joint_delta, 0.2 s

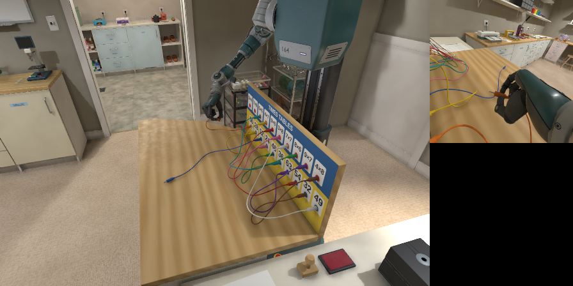R joints -64 47 20 111 -53 31 114, 226 -287 128, 6 51 -86, 95 22 20, 0, tips 18 35 106, 19 56 108, 6 45 63, -10 43 56, -22 42 51. Torso joints 858. Base. Camera 771 601 689, -43 -72 -55, -85 53 -4

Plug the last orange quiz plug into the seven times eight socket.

R515535499503486613455500t501508496i501491495m500500500r500500499l501499501 B500500500
